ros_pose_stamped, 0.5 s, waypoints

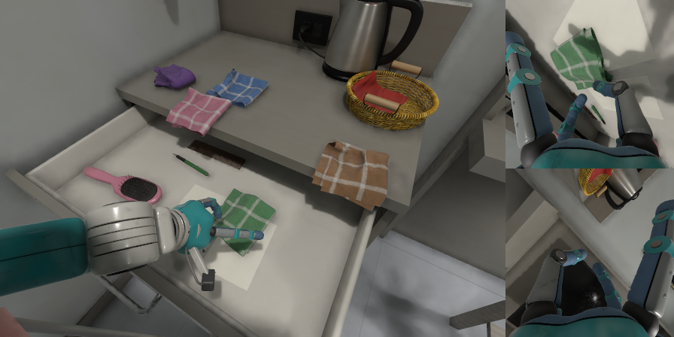R 484 -206 349, 93 25 -26, 25 7 97, 18, tips 0 -16 123, 96 0 109, 0 16 123, -96 0 108. L 301 223 59, 61 -2 -79, -77 -26 -59, 16, tips 0 15 123, 96 0 109, 0 -15 123, -93 0 111. Base. Head 31 49. Camera 142 41 483, 56 34 -75, 52 -85 0
right_pose: {position: {x: 0.4837, y: -0.2063, z: 0.3488}, orientation: {x: 0.481, y: 0.631, z: 0.482, w: 0.371}}
right_gripper: {position: 0.0176}
right_thumb: {thumb_x: 0.0000, thumb_y: -0.0155, thumb_z: 0.1230}
right_index: {index_x: 0.0959, index_y: 0.0000, index_z: 0.1085}
right_middle: {middle_x: 0.0000, middle_y: 0.0155, middle_z: 0.1227}
right_ring: {ring_x: -0.0964, ring_y: 0.0000, ring_z: 0.1084}
left_pose: {position: {x: 0.3012, y: 0.2235, z: 0.0591}, orientation: {x: -0.748, y: 0.580, z: -0.263, w: 0.190}}
left_gripper: {position: 0.0165}
left_thumb: {thumb_x: 0.0000, thumb_y: 0.0149, thumb_z: 0.1235}
left_index: {index_x: 0.0959, index_y: 0.0000, index_z: 0.1089}
left_middle: {middle_x: 0.0000, middle_y: -0.0150, middle_z: 0.1230}
left_ring: {ring_x: -0.0932, ring_y: 0.0000, ring_z: 0.1112}
base: {forward: 0.0000, left: 0.0000, turn_left: 0.000}
head: {pan: 0.548, tilt: 0.849}

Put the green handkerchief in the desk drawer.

right_gripper: {position: 0.0174}
right_thumb: {thumb_x: 0.0000, thumb_y: -0.0154, thumb_z: 0.1229}
right_index: {index_x: 0.0960, index_y: 0.0000, index_z: 0.1084}
right_middle: {middle_x: 0.0000, middle_y: 0.0154, middle_z: 0.1227}
right_ring: {ring_x: -0.0956, ring_y: 0.0000, ring_z: 0.1092}
left_pose: {position: {x: 0.3086, y: 0.2391, z: 0.1094}, orientation: {x: -0.711, y: 0.599, z: -0.290, w: 0.227}}
left_gripper: {position: 0.0161}
left_thumb: {thumb_x: 0.0000, thumb_y: 0.0151, thumb_z: 0.1231}
left_index: {index_x: 0.0965, index_y: 0.0000, index_z: 0.1086}
left_middle: {middle_x: 0.0000, middle_y: -0.0149, middle_z: 0.1233}
left_ring: {ring_x: -0.0961, ring_y: 0.0000, ring_z: 0.1084}
base: {forward: 0.0001, left: 0.0000, turn_left: 0.000}
head: {pan: 0.546, tilt: 0.846}
